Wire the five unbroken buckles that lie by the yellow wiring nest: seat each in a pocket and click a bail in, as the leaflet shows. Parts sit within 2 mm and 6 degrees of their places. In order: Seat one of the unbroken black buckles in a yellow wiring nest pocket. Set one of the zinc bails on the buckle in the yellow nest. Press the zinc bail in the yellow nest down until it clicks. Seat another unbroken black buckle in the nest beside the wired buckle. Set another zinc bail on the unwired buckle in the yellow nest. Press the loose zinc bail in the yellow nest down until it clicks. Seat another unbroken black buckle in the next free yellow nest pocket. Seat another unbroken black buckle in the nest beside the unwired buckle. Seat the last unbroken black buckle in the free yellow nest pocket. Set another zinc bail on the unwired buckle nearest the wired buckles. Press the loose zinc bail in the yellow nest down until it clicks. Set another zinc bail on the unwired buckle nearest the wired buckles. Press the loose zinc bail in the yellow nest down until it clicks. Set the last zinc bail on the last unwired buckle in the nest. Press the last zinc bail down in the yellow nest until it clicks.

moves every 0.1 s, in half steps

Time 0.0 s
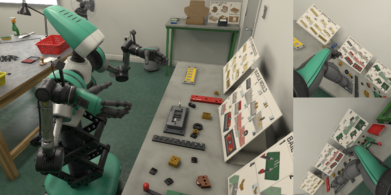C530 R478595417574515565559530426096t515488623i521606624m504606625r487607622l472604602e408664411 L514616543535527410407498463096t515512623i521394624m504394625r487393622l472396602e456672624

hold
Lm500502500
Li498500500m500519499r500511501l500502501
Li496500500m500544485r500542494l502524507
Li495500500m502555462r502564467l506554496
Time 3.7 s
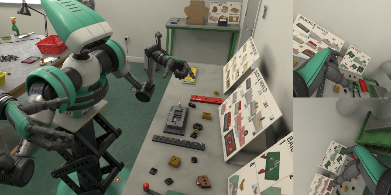C530 R454580364593515533528531409096t515488623i521606624m504606625r487607622l472604602e391649385 L534601467499527404400498501072t515512623i516395624m506456575r490460567l479461559e498666547

hold
hold
hold
hold
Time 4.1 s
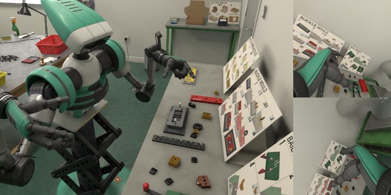C530 R454580363593515533527531409096t515488623i521606624m504606625r487607622l472604602e391649385 L534601467499527404400498501072t515512623i516395624m506456575r490460567l479461559e498666547

hold
L499500502
L500506496508500498500t500494501i500505501
L504516486518500497500t500489501i500511501
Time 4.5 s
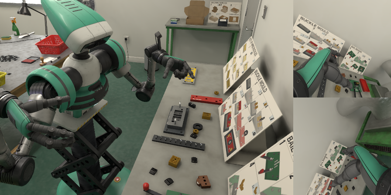C530 R454580364593515533528531409096t515488623i521606624m504606625r487607622l472604602e391649385 L534602467499531405400499500067t515509624i516398625m506456575r490460567l479461559e499666547

L508530477535498494500t500489501i500511501
L512542467550498492500t500489500i499512496
L514552459561498490500t500490494i499513487
L516558453569498489500t500488486i501514483
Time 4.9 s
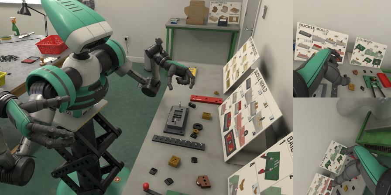C530 R454580364593515533527531409096t515488623i521606624m504606625r487607622l472604602e391649385 L537613460503562422400505500042t515494622i515417617m506456575r490460567l479461559e507657546

L515564450571498489500t500489483i501511487
L516564449571500489500t501491487i502510494
L516566449570500491500i500503499
L516568446568500491500t500496498i500504500
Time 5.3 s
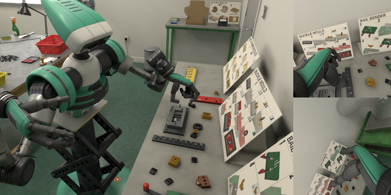C530 R454580364593515533527531409096t515488623i521606624m504606625r487607622l472604602e391649385 L541628451509592462401511503026t516483606i516427608m506456575r490460567l479461559e515644536

L518576443556502494500t500495500i500502500
L521584442543504497500t500496499i501505498m500500499r500500498e505466456
L523590441528506501500t500499500i500501500r500500499e504472472
L524590444516506505500t500500499i500502500e503474476
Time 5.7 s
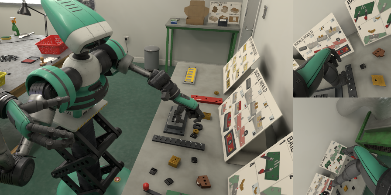C530 R454580364593515533527531409096t515488623i521606624m504606625r487607622l472604602e391649385 L545646440510599490401511509021t516479606i517430607m506456574r490460566l479461559e517636526

L523588446511506509500t501494499i501506498m500500498r500499498l500499498e495488471
L522584447508506510500t501499500i500499500m500500501r500499500l500499500e486500463
L517576451508506510500t500499501m500500501r500500501l500500501
L515566458506504509500
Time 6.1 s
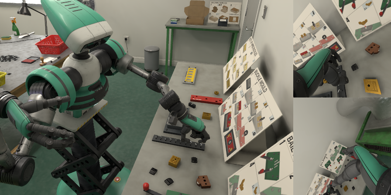C530 R454580364593515533527531409096t515488623i521606624m504606625r487607622l472604602e391649385 L550662430503600499401503513019t517477606i517430607m506456574r490460566l479461559e514635518

L511548469503504507500
L506530480502502504500
L501514491
hold
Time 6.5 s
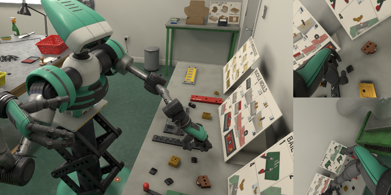C530 R454580364593515533527531409096t515488623i521606624m504606625r487607622l472604602e391649385 L551668426500600501401500514020t516477607i517429607m506456574r490460567l479461560e512635513

L498500499497502501500
L498500499
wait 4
L500498500
hold
hold
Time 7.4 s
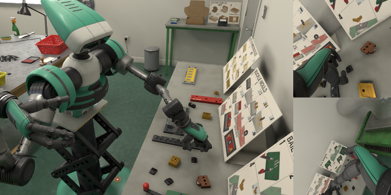C530 R454580364593515533528531409096t515488623i521606624m504606625r487607622l472604602e391649385 L551668426500600500401500515020t516477607i517429607m506456574r490460567l479461560e512635513

L500508500
L500518500
L501536503500502500500
L502546504500504500500
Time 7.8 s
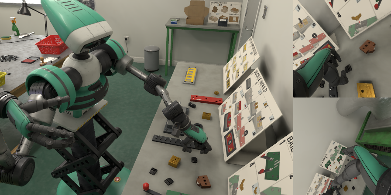C530 R454580364593515533528531409096t515488623i521606624m504606625r487607622l472604602e391649385 L551671426500600500401500516020t516477607i517429607m506456574r490460567l479461560e511637514

L504552505
L502548504
L501538503
L500526500
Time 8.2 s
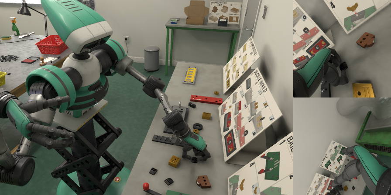C530 R454580364593515533528531409096t515488623i521606624m504606625r487607622l472604602e391649385 L551681427500600500401500517020t516477607i517429607m506456574r490460567l479461560e510641515

L500516500
L499516502
Li500499501
L502516501t501501501
Li500500502
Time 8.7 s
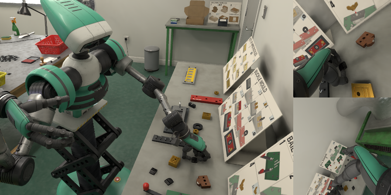C530 R453580364593515533528530409096t515488623i521606624m504606625r487607622l472604602e391649385 L551682427500600499401501517019t516477606i517429606m506456574r490460567l479461560e510641515

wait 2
L500512500i499499503
L499508497t501501502
L499504497e503494499
L498500496
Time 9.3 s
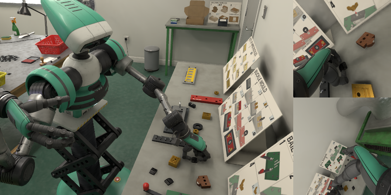C530 R454580364593515533528531409096t515488623i521606624m504606625r487607622l472604602e391649385 L552681427500600500401501517019t517477607i517430608m506456574r490460567l479461560e510641515

Li499497502
Lt501501500
Lt500500499
hold
Lt500496499i500503500
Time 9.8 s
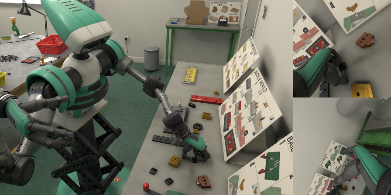C530 R454580364593515533528531409096t515488623i521606624m504606625r487607622l472604602e391649385 L551681426500600500401501517020t517478607i517429608m506456574r490460567l479461560e510640515

Lt500495500i501505500
Li501506500
Lt500497500i501505500
Li500505500
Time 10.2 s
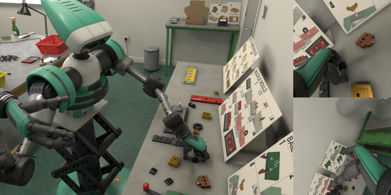C530 R454580364593515533528531409096t515488623i521606624m504606625r487607622l472604602e391649385 L552681426500600500401500517013t517473607i518435608m506456574r490460567l479461560e510640515

Lt500498500i500505500
Lt500501499i500501499r500500499
Lt500499498i500503498m500500497r500500497l500500498
Ll501500497
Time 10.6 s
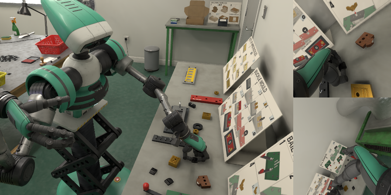C530 R454580364593515533528531409096t515488623i521606624m504606625r487607622l472604602e391649385 L551682426500600500401500517012t517473606i518436607m506456573r490460565l478461559e510640515

L500498500t500496499i500504499m500500497r500500497
L500494500500502500500m500500497r500500497l501499497
L500484500m500500497r500500497
L501472503500506500500i501504499m500500497r500500497l500500498
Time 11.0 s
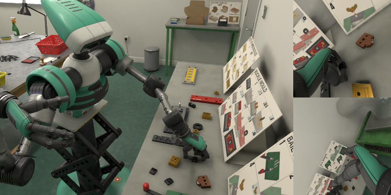C530 R454580364593515533528531409096t515488623i521606624m504606625r487607622l472604602e391649385 L551680426500600500402500518011t517472606i518436608m506456569r490460561l479460555e511640515

L501450510500514500500t500498499m500500497r500500497l500500498
L503428518500526500500
L504406527500540500500m500500497r500499498l500499498
L504398534499550502500e534468558
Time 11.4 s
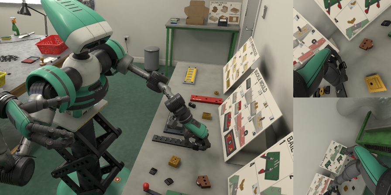C530 R454580364593515533528531409096t515488623i521606624m504606625r487607622l472604602e391649385 L552664430501600500408501539011t517471607i518436608m506456565r490460559l479460553e515637521

L504414538500558500500e532472566
L505436541498562496500m500499499r500499499l500499499
L503464540492562490500
L503482540486560481500
